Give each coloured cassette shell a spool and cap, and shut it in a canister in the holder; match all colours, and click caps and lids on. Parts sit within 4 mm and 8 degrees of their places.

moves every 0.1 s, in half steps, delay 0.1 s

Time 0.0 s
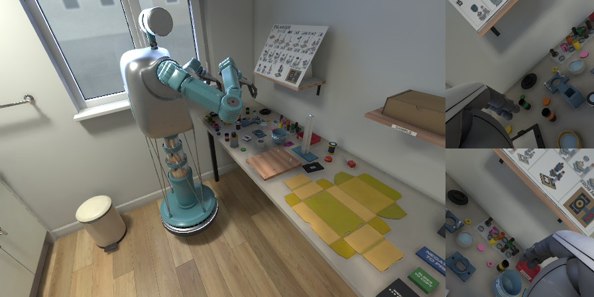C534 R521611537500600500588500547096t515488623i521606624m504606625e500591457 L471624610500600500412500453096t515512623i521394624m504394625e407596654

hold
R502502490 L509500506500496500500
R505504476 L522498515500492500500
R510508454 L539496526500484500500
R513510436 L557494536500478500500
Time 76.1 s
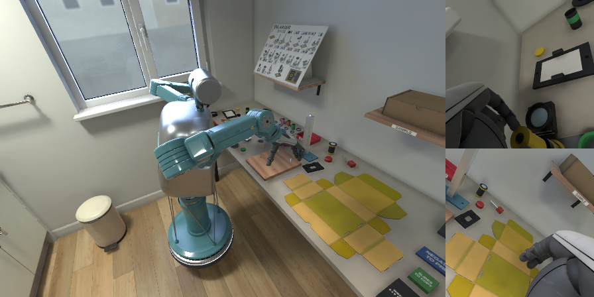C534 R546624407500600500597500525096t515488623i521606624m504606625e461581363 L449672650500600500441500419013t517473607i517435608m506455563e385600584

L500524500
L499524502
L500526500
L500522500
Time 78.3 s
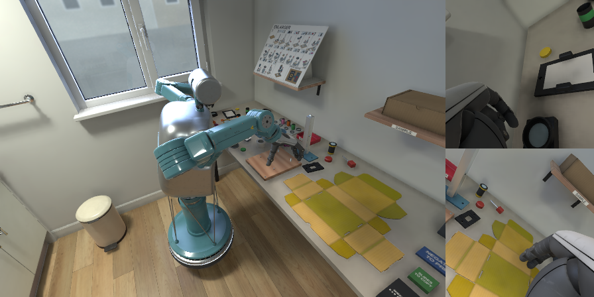C534 R546624407500600500597500525096t515488623i521606624m504606625e461582363 L463675657500600499452499413025t516481607i516426608m506456573e394605596

L596508550502476501500m500500502
L596510550502476501500m500500501
L596514550502474501500
L596516550503474499500
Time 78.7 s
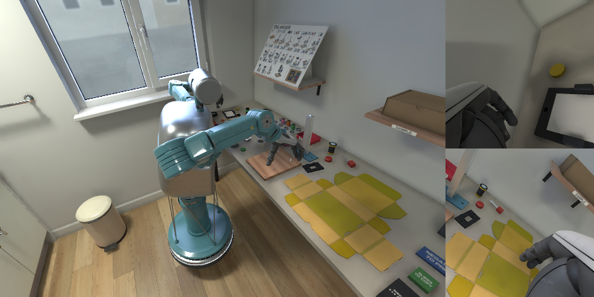C534 R546624407500600500597500525096t515488623i521606624m504606625e461581363 L481677666499600499466499406026t516482607i516425608m506456574e407611608

L596518550503476499500
L596522551502476501500
L592528550502476501500
L582532544502478501500
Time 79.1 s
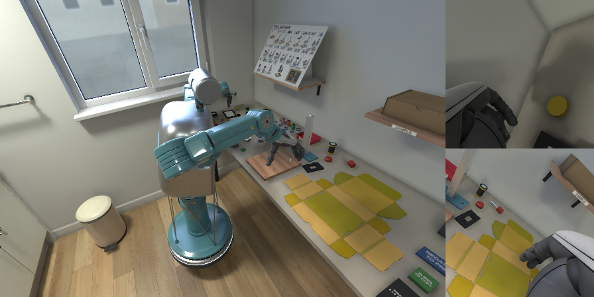C534 R546624407500600500597500525096t515488623i521606624m504606625e461581363 L501681677499600499484499401026t516482607i516425608m506456574e431622617

L568534536502482501500
L545532522503486499500
L523526513503490499500
L508516507
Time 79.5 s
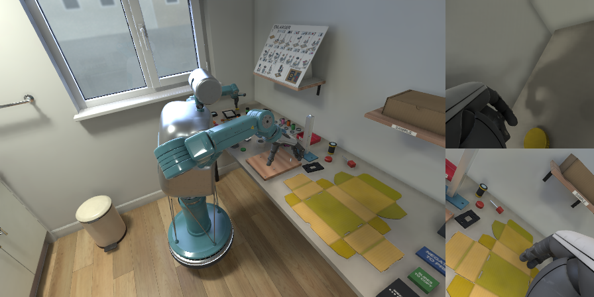C534 R546624407500600500597500525096t515488623i521606624m504606625e461581363 L514689683500600500498500400026t516482607i516425608m506456574e454632616

hold
hold
hold
L498508499
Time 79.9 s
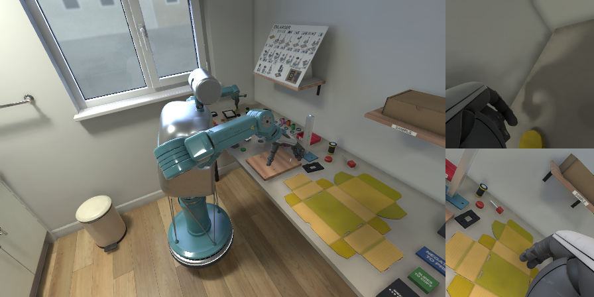C534 R546624407500600500597500525096t515488623i521606624m504606625e461581363 L514690684500600500498500400026t516482607i516425608m506456574e455632616

L498516499
L497522501
L499524502t500497500i500503500
L500520500t501495500i501505500
